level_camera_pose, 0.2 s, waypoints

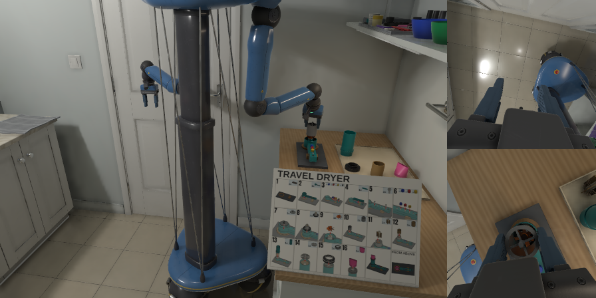R 463 581 1562, 18 90 40, 91 0 -42, 50. L -435 558 1846, 0 100 0, 99 0 -17, 56. Base. Camera 1547, 0 42 91, 100 0 0
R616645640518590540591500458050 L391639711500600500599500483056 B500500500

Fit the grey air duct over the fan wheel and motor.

R616645640518590540591500458041
